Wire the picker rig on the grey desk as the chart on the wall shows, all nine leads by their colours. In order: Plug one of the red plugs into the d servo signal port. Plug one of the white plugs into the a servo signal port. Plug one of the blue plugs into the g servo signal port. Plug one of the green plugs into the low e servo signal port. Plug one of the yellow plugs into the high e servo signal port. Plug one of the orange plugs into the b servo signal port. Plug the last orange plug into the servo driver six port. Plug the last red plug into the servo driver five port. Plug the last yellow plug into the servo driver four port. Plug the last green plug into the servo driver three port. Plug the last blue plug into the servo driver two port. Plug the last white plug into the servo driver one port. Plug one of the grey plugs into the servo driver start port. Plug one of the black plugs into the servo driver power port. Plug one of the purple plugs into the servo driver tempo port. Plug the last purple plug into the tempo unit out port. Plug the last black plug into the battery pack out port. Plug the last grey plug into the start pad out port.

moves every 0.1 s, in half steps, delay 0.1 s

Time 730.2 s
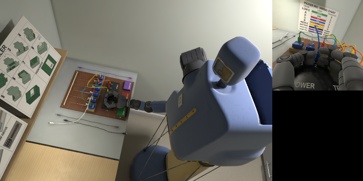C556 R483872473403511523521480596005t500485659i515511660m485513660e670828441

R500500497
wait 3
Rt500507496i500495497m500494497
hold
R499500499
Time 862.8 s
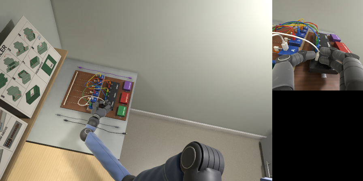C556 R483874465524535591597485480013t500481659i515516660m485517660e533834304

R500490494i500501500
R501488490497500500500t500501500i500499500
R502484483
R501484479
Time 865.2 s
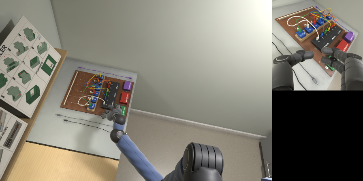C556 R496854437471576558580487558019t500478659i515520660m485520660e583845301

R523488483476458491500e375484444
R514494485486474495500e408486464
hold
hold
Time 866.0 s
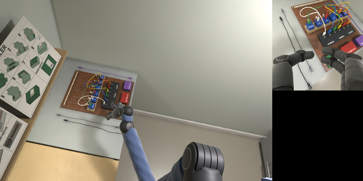C556 R499855434465585540564491576019t500478659i515520660m485520660e569843295

R522548476486466474500
R523552472483462471500
R527556471482460470500
R526558469479458470500
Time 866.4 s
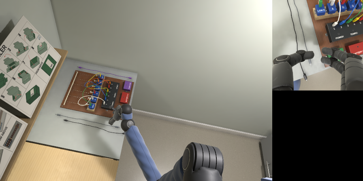C556 R504867428475594522540489591019t500478659i515520660m485520660e580845305

R523558469480460468500
R521554471482460470500
R522548474483466474500
R515536478485474481500
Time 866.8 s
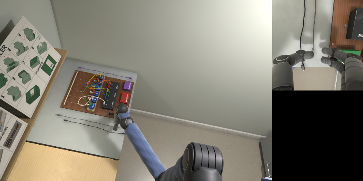C556 R508878423491599507514494599019t500478659i515520660m485520660e586845313

R511524485490482488500
R507514490494488492500
hold
R503498497
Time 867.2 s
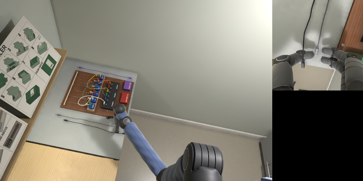C556 R510883420500600500502500600019t500478659i515520660m485520660e589845318

hold
hold
hold
R499500499
R494502497
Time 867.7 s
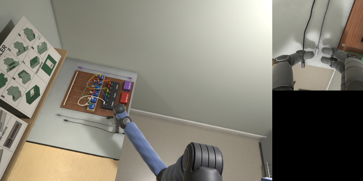C556 R510883420500600500502500600019t500478659i515520660m485520660e588845318

R491502498
R491502498
R491502498
R491502498
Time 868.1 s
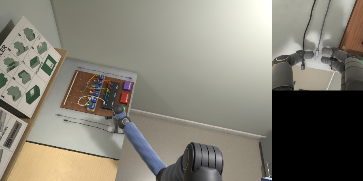C556 R508885420500600500502500600019t500478659i515520660m485520660e588845319

R491500498
R493500496
R497502497
R503504497
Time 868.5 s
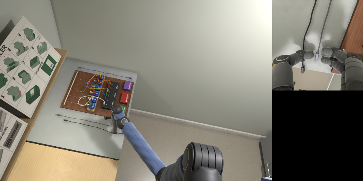C556 R507886420500600500502500600019t500478659i515520660m485520660e587845319

R506506497
R506506497
R507504498
R506504500
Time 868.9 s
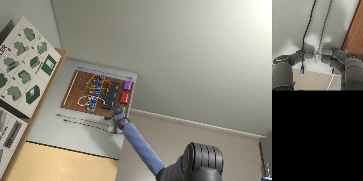C556 R508887420500600500502500600019t500478659i515520660m485520660e587845318

R506504500
R506504497
R506504497
R501496499
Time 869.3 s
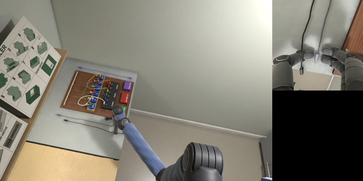C556 R508888420500600500502500600019t500479658i515520660m485520660e588845318

hold
hold
hold
hold
hold
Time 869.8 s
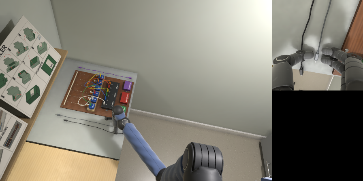C556 R508888420500600500502500600019t500479659i515520660m485520660e588845318

R501498496500498500500t500504500i500497500m500497500
Rt500506500i500495500m500496500
R501498496500498500500i500495500m500496500
R501500496t500504500i500495500m500496500
Rt500503500i500495500m500496500
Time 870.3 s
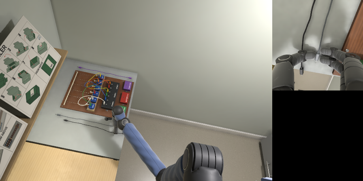C556 R508888419500600500500500600010t500484658i515516660m485517660e588845318

Rt500503500i500495500m500496500
R501500499t500499500i500499500m500500501
Rt500502499i500498499m500498499
R501502499t500504497i500497498m500497498
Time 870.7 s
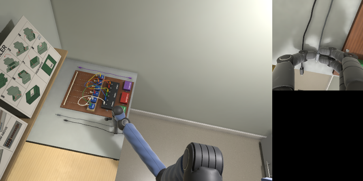C556 R508888419500600500500500600006t500485659i515513660m485514660e587845318

Rt500505497i500496498m500496498
R501498499
R501492496
R501486496
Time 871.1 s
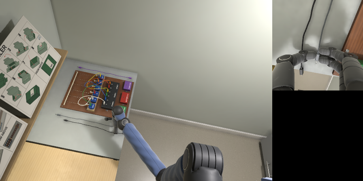C556 R508888420500600500500500600005t500486658i515512659m485514659e588845318

R501480499t500503499i500497499m500497499
R501476499i500498499m500498499
R501474499
R501482499
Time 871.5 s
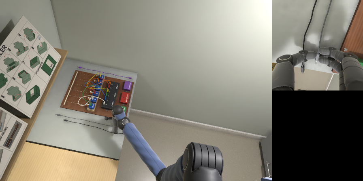C556 R508885419500600500500500600005t500485658i515512660m485514660e588845319

hold
hold
hold
hold
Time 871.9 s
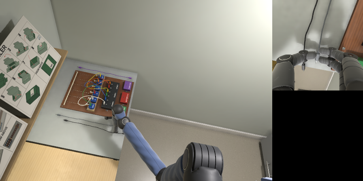C556 R508884419500600500500500600005t500486658i515512660m485514660e588845319

hold
hold
R521480498504504501500i500497499m500497499
R544462497510508501500t500504498i500496499m500496499
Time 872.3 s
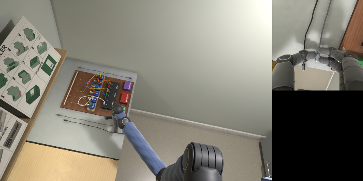C556 R508883419500600500501500600005t500486658i515512659m485514660e589845318

R568450497513514501500m500496498
R581444501516518501500t500506497i500496498m500495498
R595442509516524501500
R603442516514530499500i500495498m500494498
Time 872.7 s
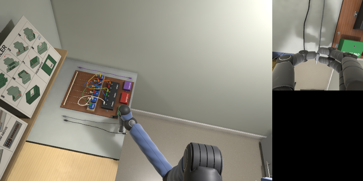C556 R523873420500599511512489599004t500486658i515511659m485513660e606844316

R607446525514536499500t500507496m500494497
R606450535515538498500t500508496i500494497
R598454550515540498500m500494497
R586452566515540498500
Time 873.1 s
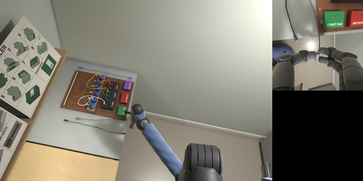C556 R545862427504598521537479591004t500486658i515511660m485513660e624840320

R561454584514536497500
R537454599515532495500
R511460606526526502500
R494466601537518510500
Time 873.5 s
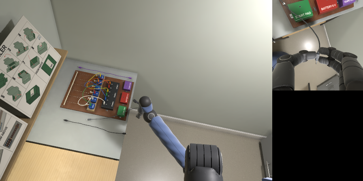C556 R557853446512595530558469575004t500486658i515511660m485513660e632835338

R482474587545508519500
R475478577549500526500
R467486571552496532500
R462490568551494533500e397554372
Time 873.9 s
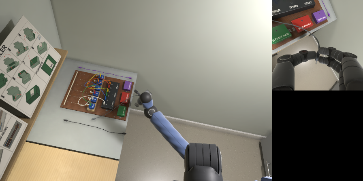C556 R552847467501582557568458560004t500486658i515511660m485513660e631836334

R457496564550492535500e373550369
R454500561550490538500e398534398
R451508559547484538500e445516438
R449510559544476535500
